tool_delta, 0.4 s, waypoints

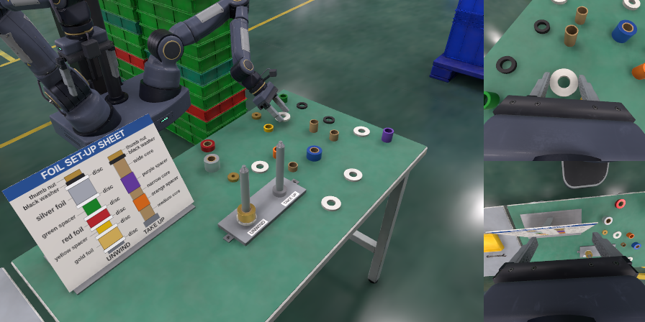R -390 485 919, 0 100 0, 68 0 73, 110. L 117 858 1307, 65 71 -27, -38 0 -93, 56. Base. Camera 1699, -3 64 77, 100 4 0

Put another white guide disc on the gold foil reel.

R500500500500500500500 L562634456484500516491 B500500500
